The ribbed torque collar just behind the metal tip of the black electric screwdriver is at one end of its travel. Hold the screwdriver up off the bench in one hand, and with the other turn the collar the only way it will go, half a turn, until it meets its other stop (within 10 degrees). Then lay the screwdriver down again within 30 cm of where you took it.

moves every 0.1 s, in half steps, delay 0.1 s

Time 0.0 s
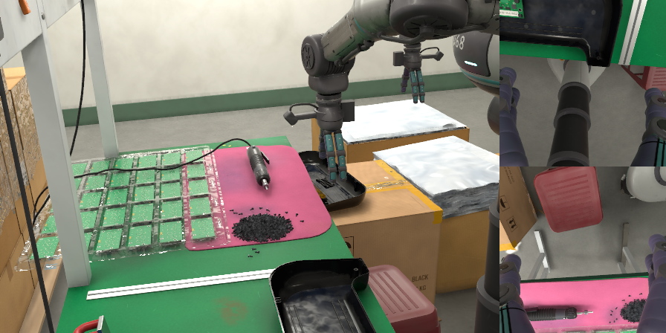C522 R585598596500600500511500401083t500450596i508549597m492549597e554520566 L523590474500600500489500599083t500550596i508451597m492451597e547523430

hold
R494498502501504502500t500504500i500496500m500496500 L498496501504500499500t500496500i500504500m500504500
R482494505501512504500t500507500i500493500m500493500 L497490502510500501500t500493500i500507500m500507500
R461488509501524509500t500510500i500490500m500490500 L493482504521500503500t500490500i500510500m500510500
R441484515500536514500t500510500i500490500m500490500 L490474507534500504500t500489500i500510500m500510500
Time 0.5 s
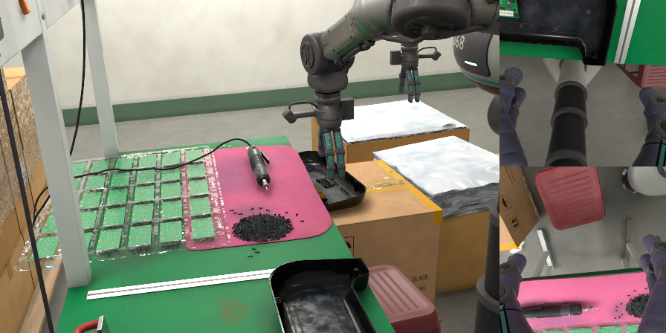C522 R584597596499600500507500400080t500454596i508545597m492545597e553520565 L523589475500600503489497599080t500546596i508455597m492455597e547523429

R425480521500544519500t500509500i500490500m500490500 L487468509544500502500t500491500i500511500m500511500
R419478522499548520500t500507500i500496500m500496500 L483466511550500503500t500493500i500504500m500504500
R414476523497552521500t500506500i500496500m500496500 L482464512551500505500i500504500m500504500
R414476523495552522500t500502500i500500499m500500499 L483462511551500505500t500500501i500504500m500504500
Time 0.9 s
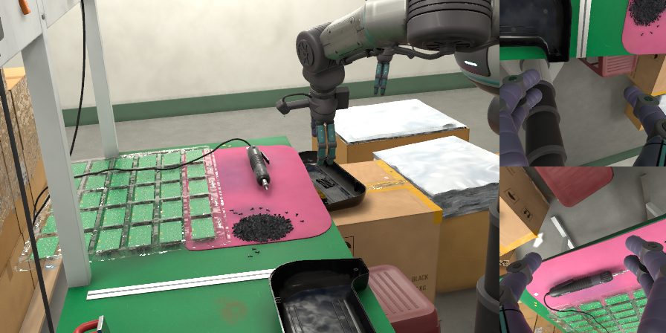C522 R569593601487599503477499403058t500465597i508534597m492534597e551518561 L520582477498594533489467594057t500535596i508466597m492466597e548525418

R414478523494552520500t500507500i500490499m500490499 L483462511553500504500t500485499i500517498m500517498
R414478523493550522500t500496500i500499500m500499500 L482462512553500504500t500502500i500501500m500501500
R414476523491550523500t500499499i500499500m500499500 L482464512553500504500t500501499
R414476523488550525500t500499499 L482464512553500504500
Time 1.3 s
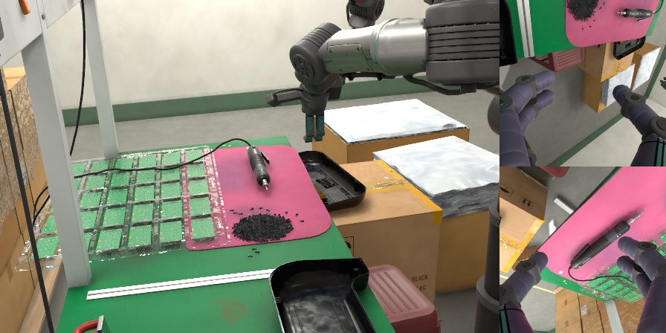C522 R548588606472596507440488421050t500468597i508529597m492529597e548517558 L515573481495572569491431571044t500529597i508474597m492474597e551533408

R416478522485550524500 L482464512551498505500
R416478524485548524500 L484464513550498503500
R416478524485548524500t500501500 L483464514553500504500
R416478524483548525500 L483464514553500504500
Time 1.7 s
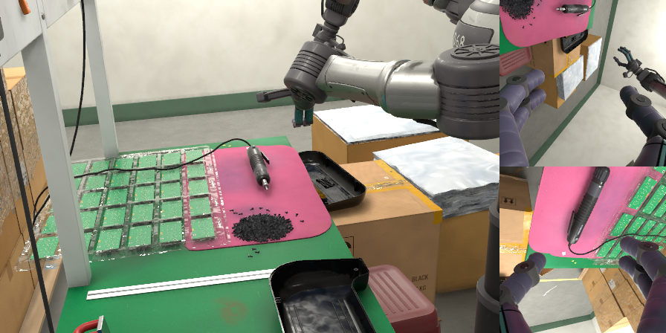C522 R529583612458590510420468449050t500469596i508530597m492530597e548518558 L512565484493541591493409541052t500532596i508469597m492469597e553544404

R416478522480544525500 L484466513550500503500
R422478520479542523500 L484468513545500504500
R437482517483534521500 L488476510538500504500e504552528
R457488511488524515500 L493484507525500502500e504538524
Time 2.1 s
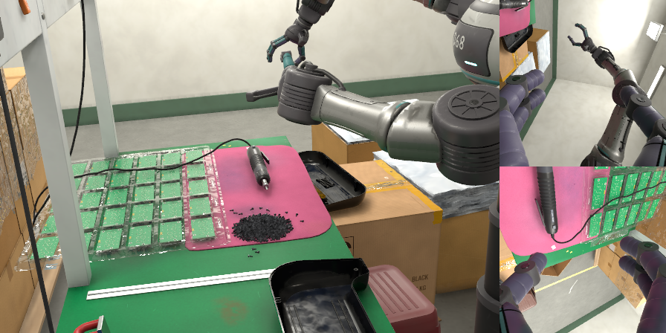C522 R513579616448584513416451478050t500469596i508530597m492530597e547523560 L508558486493510599495401510052t500532596i508469597m492469597e554557408

R477494505494512509500 L498490504514500500500
R492496503498504504500 L498494501
hold
hold
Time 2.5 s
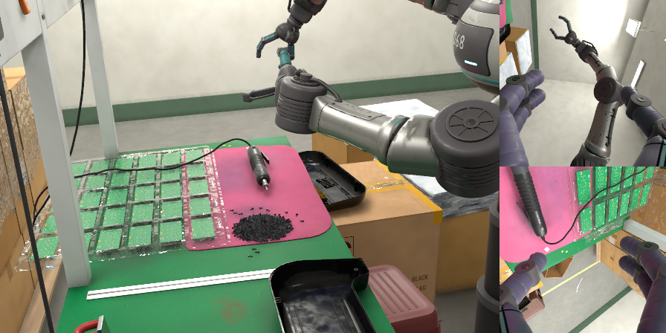C522 R507577617443581514418444490050t500469596i508530597m492530597e548525561 L507555487492497600495400497052t500532596i508469597m492469597e554563411

R500500500
R500502500 L502502499
R502510499e501508502 L500510500e500510500
R502520499e503518501 L500520500e500522500
R500528500e500530500 L501528502e500530500
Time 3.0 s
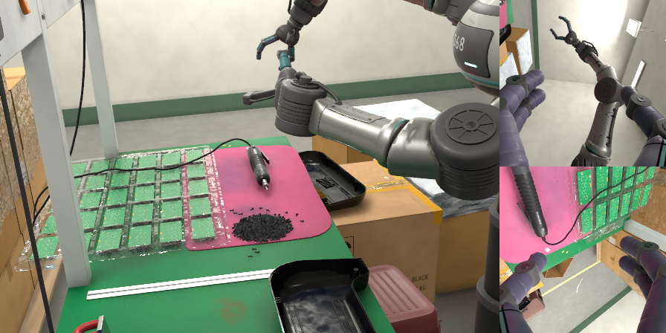C522 R507578617443581514418444490050t500469596i508530597m492530597e548526561 L507556487492497600495400497052t500532596i508469597m492469597e554563411

R500536500e500536500 L500536500e500536500
R500546500e500542500 L502546499e501544502
R500548500e500544500 L502548499e503546501
R500544500e500542500 L500546500e501542502
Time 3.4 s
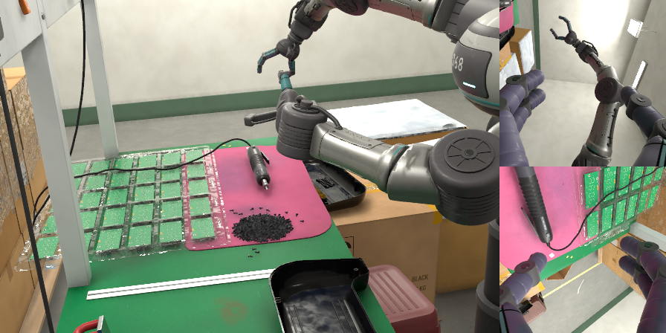C522 R507588617443581514418444490050t500469596i508530597m492530597e548533562 L507566487492497600495400497052t500532596i508469597m492469597e555571411

R503538501e500538500 L500540500e500538500
R503538501e500538500 L501538502e500538500
R500536500e500538500 L502536499e500538500
R500536500e500538500 L502536499e500538500
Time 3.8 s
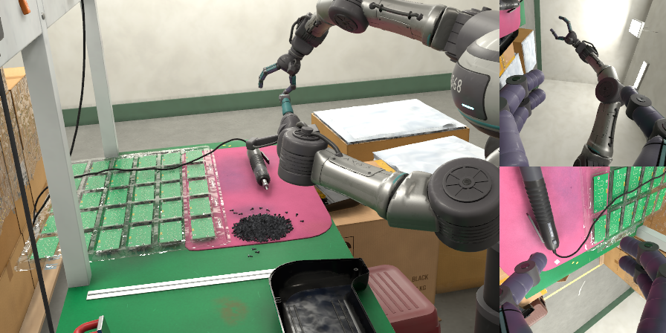C522 R507597618443581514418444490050t500469596i508530597m492530597e548542562 L507575487492498600495400497052t500532596i508469597m492469597e555580411

R500536500e500536500 L500536500e499536498
R502536499e500538500 L500536500e499538498
R500540500e499540498 L500540500e500542500
R500540500e500540500 L500540500e500540500
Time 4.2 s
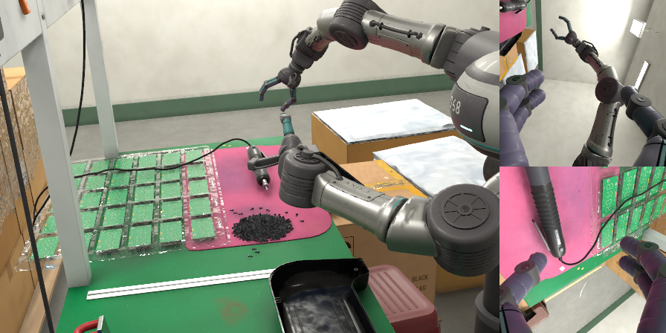C522 R507605617443581514418444490050t500469596i508530597m492530597e548550562 L507583487492498600495400497052t500532596i508469597m492469597e555588411

R500538500e500538500 L500538500e500538500
R502536499e499538498 L502536499e500538500
R502536499e499538498 L502536499e500538500
R500540500e500540500 L500540500e500540500
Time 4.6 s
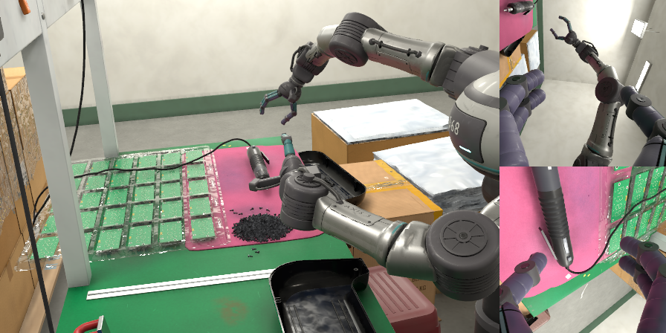C522 R507613617443581514418444490050t500469596i508530597m492530597e548559562 L507591487493498600495400497052t500532596i508469597m492469597e555596411

R500538500e501540502 L500540500e500540500
R500538500e500540500 L501538502e500540500
R500538500e500540500 L502538499e500540500
R500538500e500538500 L500538500e500538500
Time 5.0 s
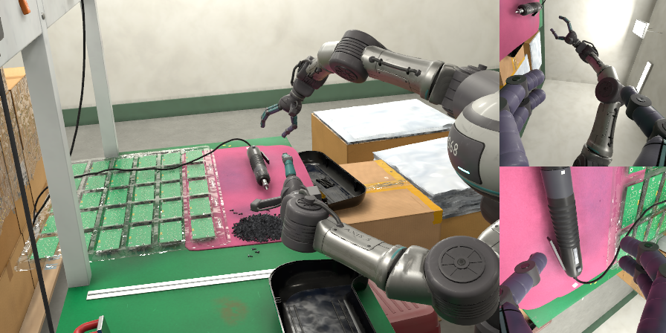C522 R507621617443581514418444490050t500469596i508530597m492530597e548567562 L507600487492498600495400497052t500532596i508469597m492469597e555605411

R503540501e500538500 L500540500e500538500
R502540499e500538500 L500538500e500538500
R500538500e500538500 L502538499e500540500
R500534500e500536500 L502534499e499538498
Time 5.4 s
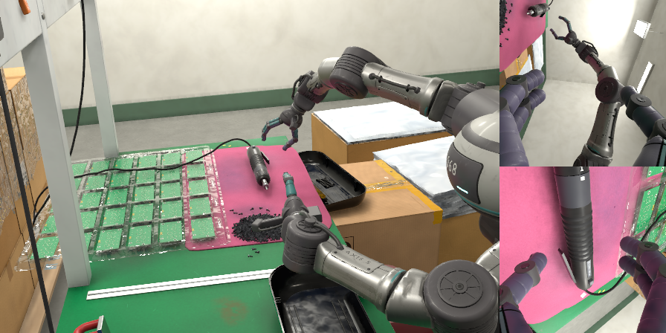C522 R507630617443581514418444490050t500469596i508530597m492530597e548575562 L507608487492498600495400497052t500532596i508469597m492469597e555613411

R500532500e502536499 L500532500e499536498
R500528500e501534497 L500528500e496534498
R500520500e501526497 L500520500e499524498
L500510500
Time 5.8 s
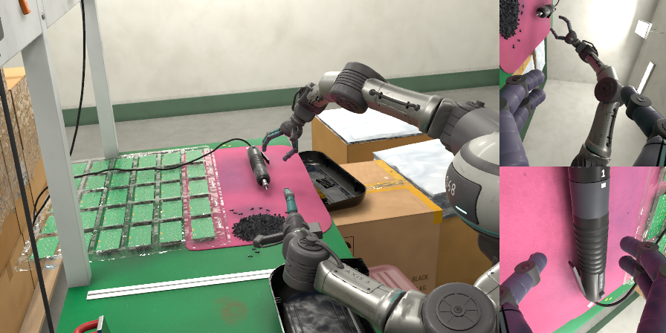C522 R507637618443581514418444490050t500469596i508530597m492530597e548583561 L507615487493498600495400497052t500532596i508469597m492469597e554621411

R500502500
hold
hold
hold
R486508497500502500500t500502500i500498500m500498500
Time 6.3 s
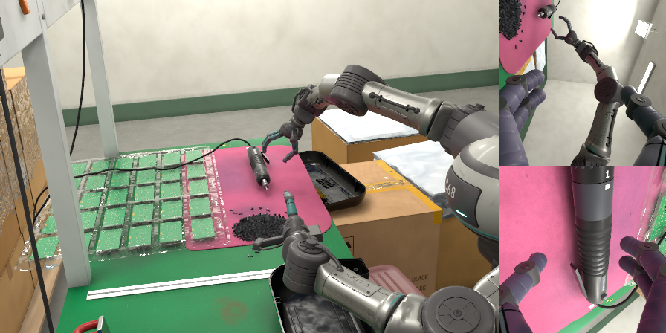C522 R507637618443581514418444490050t500469596i508530597m492530597e548585561 L507616487493498600495400497052t500532596i508469597m492469597e554622411

R472518494t500505500i500495500m500495500
R467526493t500501500i500499500m500499500
R468532495t500505500i500495500m500495500
R476528496t500499500i500501500m500501500
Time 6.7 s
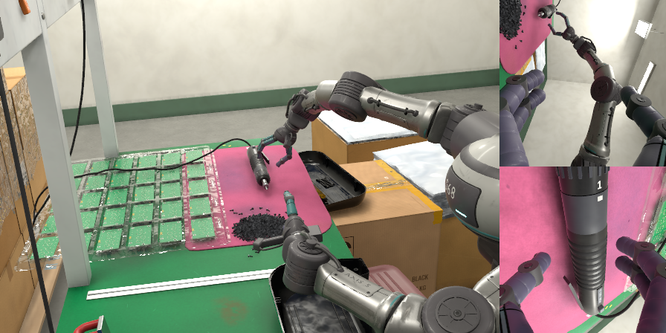C522 R502641617443581514418444491044t500472596i508528597m492528597e547589561 L507616487492498600495400497052t500532596i508469597m492469597e554622411

R484520498
hold
hold
R500500500
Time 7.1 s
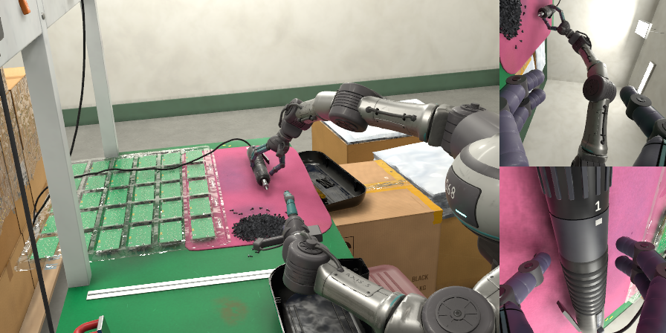C522 R499645616443581514418444491045t500472596i508528597m492528597e547594562 L507616487493498600495400497052t500532596i508469597m492469597e554622411

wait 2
R498504501t500502500i500498500m500498500
R496508501t500505500i500495500m500495500
R496508501t500505500
R494508502t500505500i500495500m500495500
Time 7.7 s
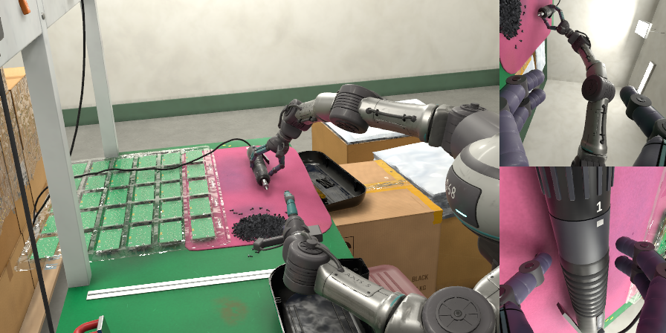C522 R498646616443581515418444491042t500473596i508527597m492527597e547595563 L507616487493497600495400497052t500532596i508469597m492469597e554622411

Rt500505500i500495500m500495500
R497502499500500500500t500504501i500495500m500495500
Rt500507499i500494499m500494499
Rt500522491i500482495m500482495
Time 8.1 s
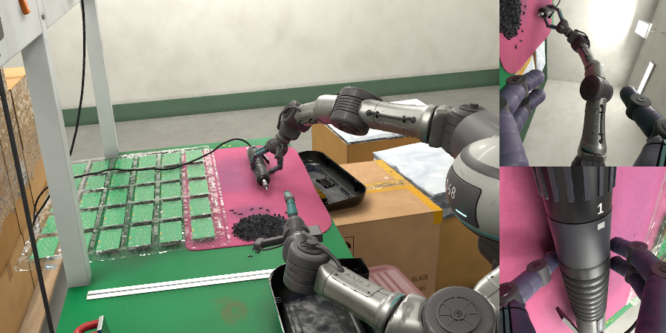C522 R498646617443581515418444491033t500479596i508523597m492523597e547596563 L507616487492497600495400497052t500532596i508469597m492469597e554622411

Rt500534479i500472488m500471488
Rt500535476i500469486m500469486
R502498496t500535475i500468485m500468485
R506496491t500535476
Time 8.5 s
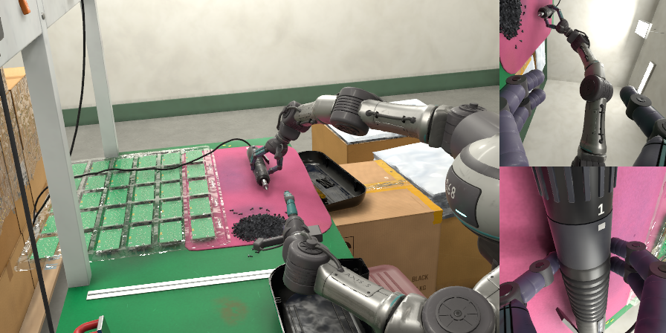C522 R498647617443581515418444491030t500481595i508522596m492522596e547596563 L507616487492498600495400497052t500532596i508469597m492469597e554622411

R514492481
R524490470
R533492459
R536496453
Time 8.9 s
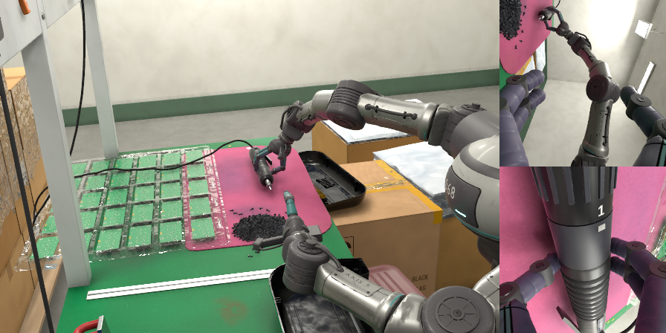C522 R500646613443581515418444491029t500481595i508521596m492522596e545590559 L507616487492498600495400497052t500532596i508469597m492469597e554622411

R534498454
R531500460
R523502473
R512504485
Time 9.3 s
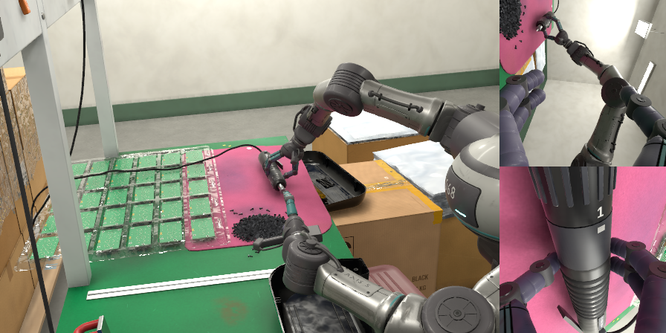C522 R507646604443581515418444491029t500481595i508521596m492522596e543581552 L507616487493498600495400497052t500532596i508469597m492469597e554622411

R506502494
hold
R502498499500502500500
hold
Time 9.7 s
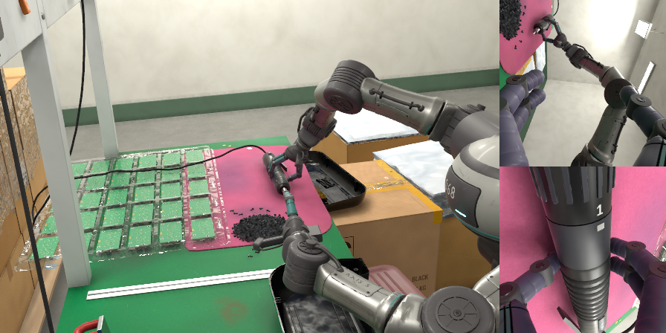C522 R509647602443581515418444491029t500481595i508521596m492522596e543580551 L507616487493498600495400497052t500532596i508469597m492469597e554622411

hold
Rt500529484i500475490m500475490
R503496501t500511497i500491498m500491498
Rt500499500i500500501m500500501
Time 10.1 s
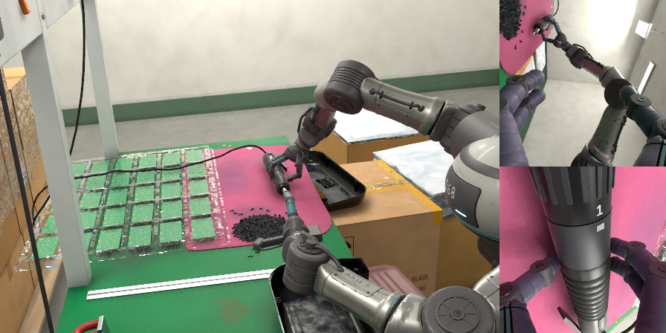C522 R509647602443581515418444491029t500481595i508521596m492522596e543580551 L507616487493498600495400497052t500532596i508469597m492469597e554622411

R504494502i500501500m500501500
R503494505498498497500
R500494512496496491500t500501500i500501500m500501500
R495496522492494484500t500498500i500503500m500503500
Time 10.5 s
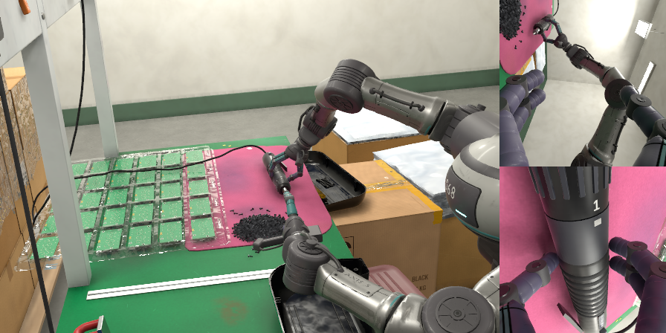C522 R509646602444582514417445491034t500478595i508523597m492523597e543580551 L507616487492498600495400497052t500532596i508469597m492469597e554622411

R494498530490492481500t500494500i500505500m500505500
R492502532489490479500t500493500m500504500
R491504527490492481500
R493504519493494486500t500498501
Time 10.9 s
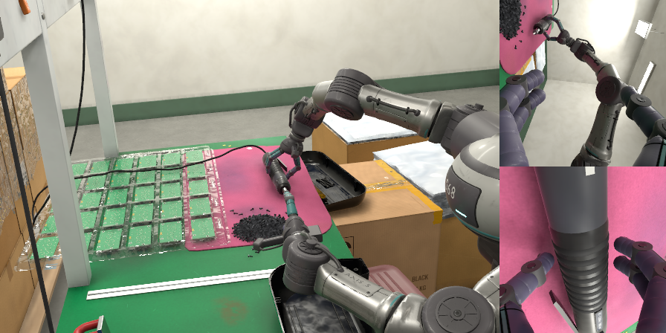C522 R508646608455589505411456489043t500473595i508527597m492527597e544586557 L507616487493498600495400497052t500532596i508469597m492469597e554622411

R496502512496496491500
R497502507498498494500
hold
hold
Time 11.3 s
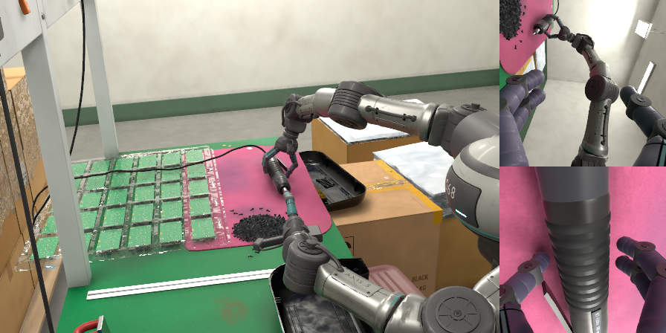C522 R507647611463593501408463488046t500471596i508528597m492528597e547593562 L507616487492498600495400497052t500532596i508469597m492469597e554622411

hold
R500502500t500503500i500496500m500497500
R498504501t500505500i500495500m500495500
Ri500495500
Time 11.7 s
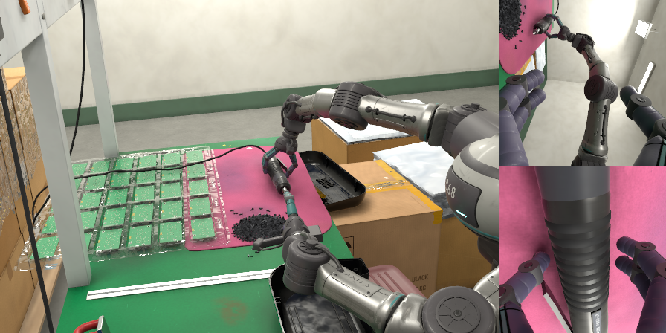C522 R507647611463593501408463488045t500471596i508528597m492528597e547593562 L507616487493497600495400497052t500532596i508469597m492469597e554622411

R497504502t500505500i500495500m500495500
R498504501t500505500i500495500m500495500
Rt500505500i500495500m500495500
Rt500505500i500500499m500499500
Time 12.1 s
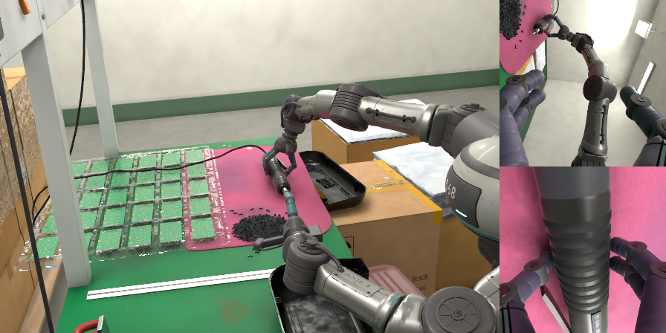C522 R507647611463593501408463488036t500476596i508523597m492523597e547594563 L507616487493497600495400497052t500532596i508469597m492469597e554623411

Rt500508499i500494499m500494499
Rt500523491i500481494m500481494
Rt500534479i500470487m500470486
Rt500536475i500468485m500468484
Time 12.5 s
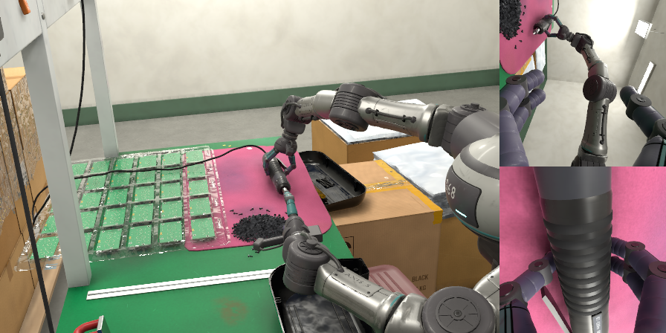C522 R507647611463593501408463488030t500479596i508521596m492521597e547594563 L507616487492498600495400497052t500532596i508469597m492469597e554623411

Rt500536475i500468484m500468484
hold
Rt500535476
hold
hold
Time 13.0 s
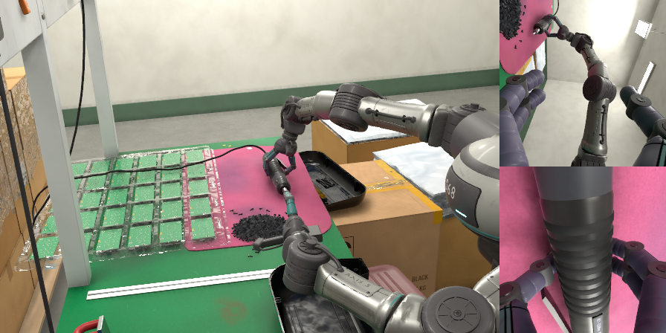C522 R507648611463593501408463488029t500481595i508520596m492521596e547594563 L507616487492498600495400497052t500532596i508469597m492469597e554622411

hold
hold
R500496500
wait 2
L502498499
hold
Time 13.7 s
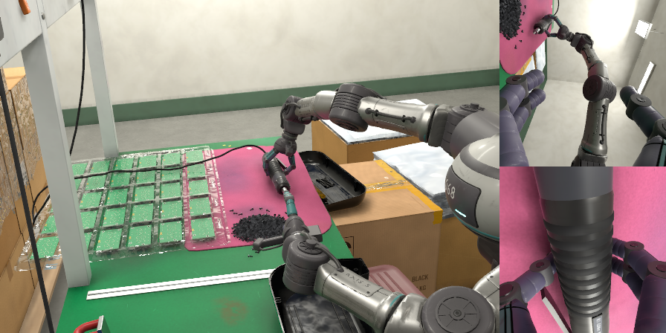C522 R506648611463593501408463488029t500480595i508520596m492520596e547594563 L507616487492498600495400497052t500532596i508469597m492469597e554623411

R502494499
R502488499
R502480499
R500466493
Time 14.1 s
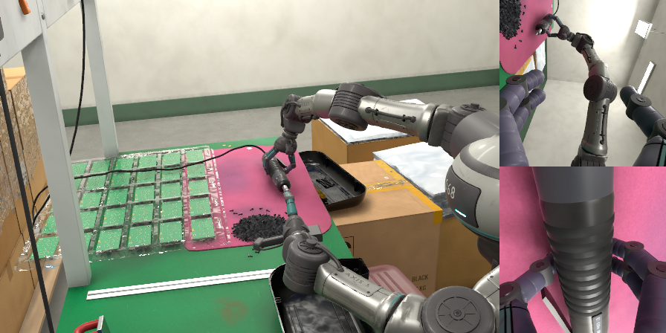C522 R507646611463593501408463488029t500480595i508520596m492520596e547593562 L507616487493498600495400497052t500532596i508469597m492469597e554622411

R498450482500498500500
R495438460501494502500
R492436441503490501500
R488440424503488501500
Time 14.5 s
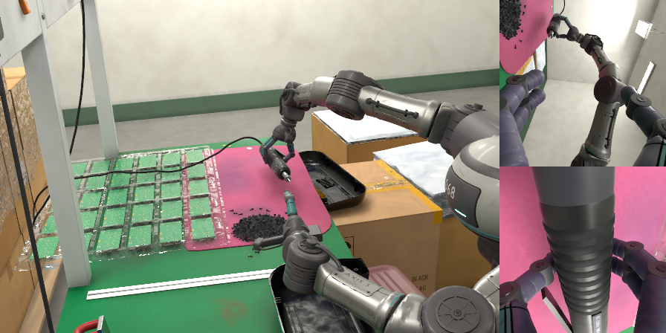C522 R506636605462593500409462485028t500480595i508520596m492520596e545586557 L507616487493498600495400497052t500532596i508469597m492469597e554622411

R487448415503488501500
R487452411503486501500e495448420
R487454408503486501500e503452421
R486458406503486501500
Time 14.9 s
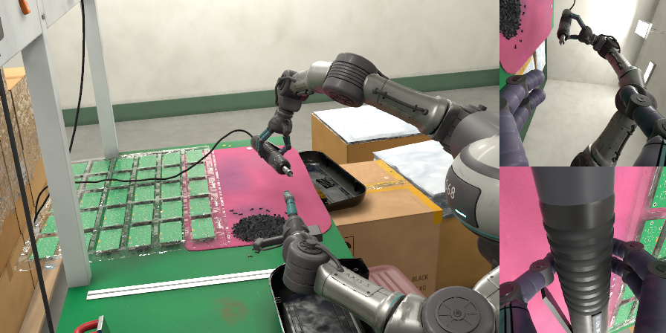C522 R502626587462592498410463476028t500480595i508520596m492520596e542574541 L507616487493498600495400497052t500532596i508469597m492469597e554622411

R485460404503486501500
R485464404503486501500
R485466404503486501500
R486470402504486502500
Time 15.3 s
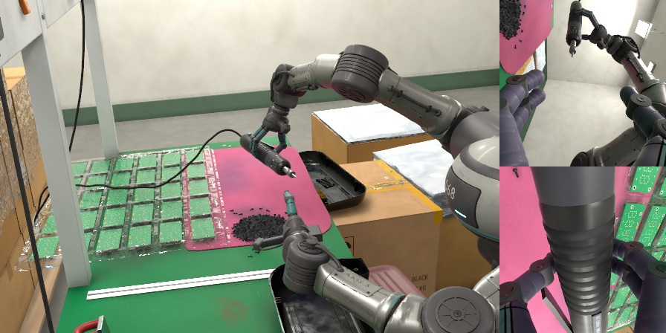C522 R499618567462592496414463466028t500480595i508520596m492520596e544567524 L507616487493498600495400497052t500532596i508469597m492469597e554623411

R486472402504484502500
R486478402503484501500e527488439
R486480402503486501500e533480452
R486484406503486501500e535476465
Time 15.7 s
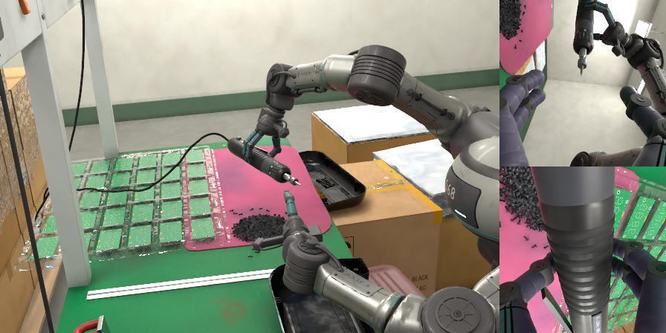C522 R495614545462592494418463456028t500480595i508520596m492520596e548565509 L507616487493498600495400497052t500532596i508469597m492469597e554623411

R487488415504486502500e532476476
R492490436502490503500e523482487
R494492458501494502500e516488495
R498496479e507494500
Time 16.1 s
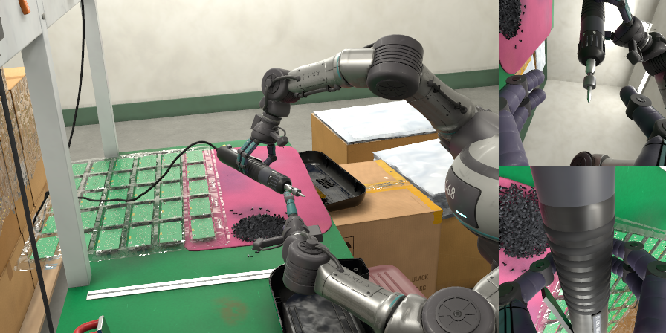C522 R493612529461592492423463448028t500480595i508520596m492520596e555560503 L507616487493497600495400497052t500532596i508469597m492469597e554623411

hold
hold
R501496502
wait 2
L498496516501500502500t500499500
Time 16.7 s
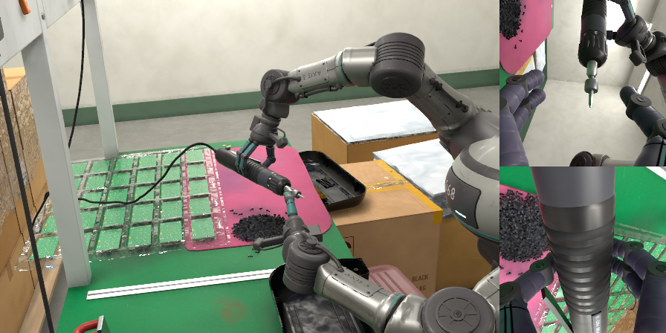C522 R492612528461592492423463448028t500480595i508520596m492520596e555560503 L507616487493498600495400497052t500532596i508469597m492469597e554623411

L495492537502502503500
L491486556504502502500t500490500i500506500m500506500
L489484567504502502500t500499500i500501500m500501500
L491488563t500498500i500503500m500503500
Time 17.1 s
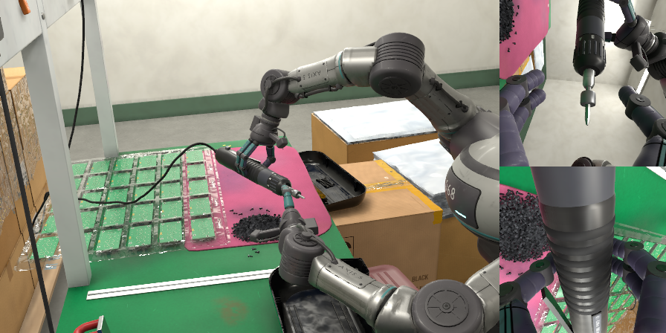C522 R492612528461592492423463448028t500480595i508520596m492520596e555560503 L506614494494496600497400496048t500529596i508470597m492470597e552622417

L496492553t500502500i500500499m500500499
L498496537
L499498524
L502498513
